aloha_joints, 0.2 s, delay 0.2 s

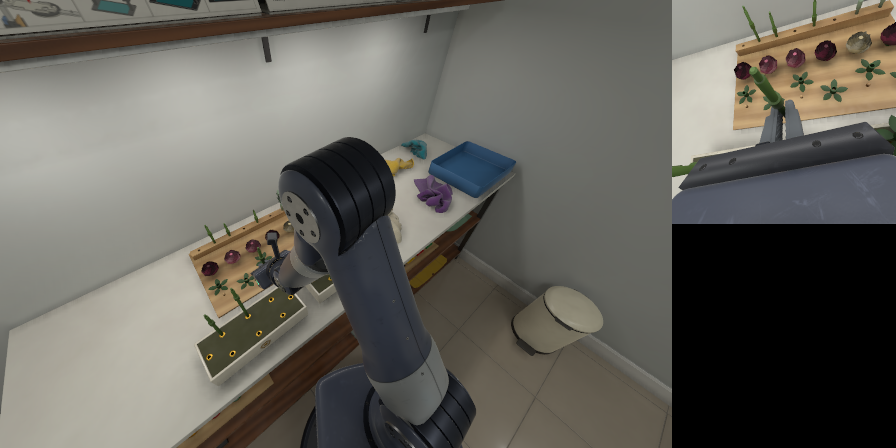R joints -38 37 114 0 -21 0, 459 309 157, 61 47 -64, 61 -79 0, 8. Torso joints 548. Base. Camera 20 145 774, 69 -8 -72, -11 -99 0
[-0.659, 0.653, 1.985, 0.005, -0.367, -0.007, 0.07, 0.548, 0.000, 0.000, 0.000]

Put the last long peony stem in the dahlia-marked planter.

[-0.727, 0.622, 2.140, -0.021, -0.488, 0.012, 0.00, 0.548, 0.000, 0.000, 0.000]
